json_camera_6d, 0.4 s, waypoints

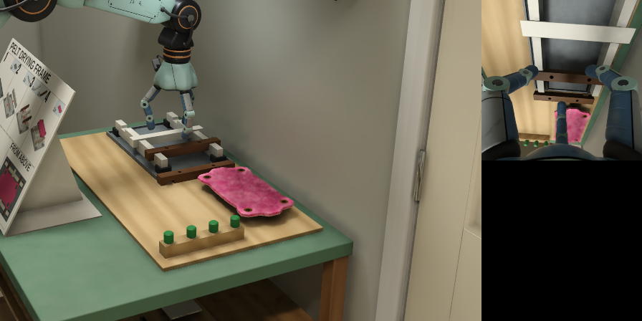R -149 -79 1789, -7 92 38, 100 4 8, 83, tips 0 -49 147, 43 25 147, -43 25 147. Base. Camera 732, 3 -92 -39
{"arm": {"position": [-0.149, -0.079, 1.789], "rotation": [-0.056, -0.387, 0.920, 0.996, 0.044, 0.079], "gripper": 0.083, "thumb": [0.000, -0.049, 0.147], "index": [0.043, 0.025, 0.147], "middle": [-0.043, 0.025, 0.147]}, "base": [0.000, 0.000, 0.000]}

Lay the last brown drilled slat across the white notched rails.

{"arm": {"position": [-0.138, -0.069, 1.766], "rotation": [-0.473, -0.345, 0.811, 0.876, -0.088, 0.474], "gripper": 0.083, "thumb": [0.000, -0.050, 0.146], "index": [0.043, 0.025, 0.147], "middle": [-0.044, 0.025, 0.147]}, "base": [0.000, 0.000, 0.000]}
